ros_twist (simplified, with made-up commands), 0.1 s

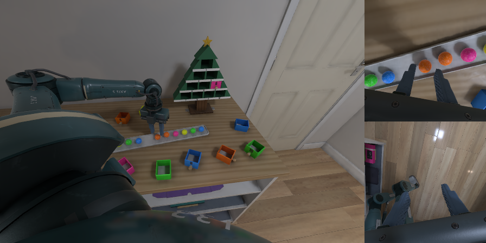R 248 -420 118, -1 0 -100, -26 -97 1, 60. L 346 429 51, -6 -3 -100, 42 -91 0, 35. Base. Head 41 41. Camera 93 55 490, 57 50 -65, 66 -75 0

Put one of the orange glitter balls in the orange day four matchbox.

right_twist: {linear: {x: 0.000, y: 0.000, z: 0.000}, angular: {x: 0.00, y: 0.00, z: 0.00}}
right_gripper: {position: 0.060}
left_twist: {linear: {x: -0.007, y: -0.002, z: -0.088}, angular: {x: 0.00, y: 0.00, z: 0.00}}
left_gripper: {position: 0.035}
cmd_vel: {linear: {x: 0.000, y: 0.000}, angular: {z: 0.00}}
head: {pan: 0.00, tilt: 0.00}
